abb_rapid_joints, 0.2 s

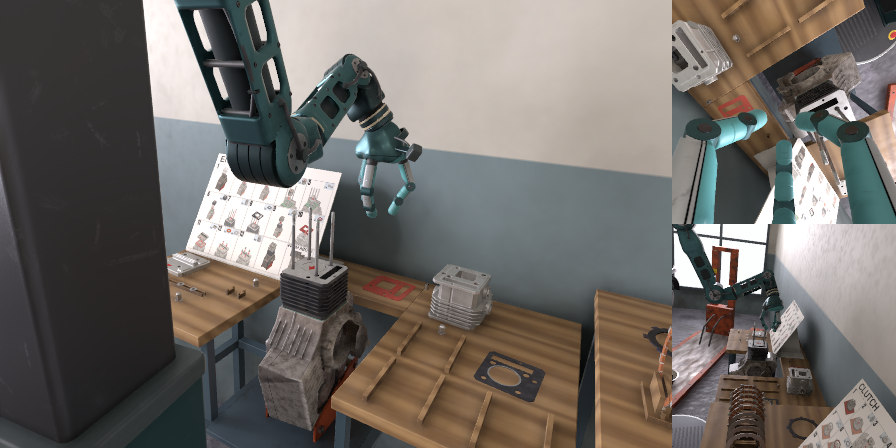R joints 3 18 100 -36 -97 -126, 489 -88 259, 1 0 -100, -37 93 0, 32, tips 0 -29 153, 19 11 153, -19 11 153. Torso joints 831. Base. Camera -280 -293 485, 89 33 -32, 37 -93 4
MoveAbsJ [3.3,18.4,100.0,-35.9,-97.0,-126.4], vmax, fine, tool0;
g_MoveTo 32.5;
Set_thumb [0.0,-29.0,152.8];
Set_index [19.4,11.2,152.8];
Set_middle [-19.3,11.1,153.0];
Set_torso [831.4];
Set_base [0.0,0.0,0.0];

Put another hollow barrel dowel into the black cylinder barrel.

MoveAbsJ [3.3,18.4,100.2,-35.9,-97.2,-126.5], vmax, fine, tool0;
g_MoveTo 20.8;
Set_thumb [0.0,-22.5,150.3];
Set_index [10.3,6.2,148.8];
Set_middle [-10.3,6.1,149.1];
Set_base [49.7,0.0,0.0];
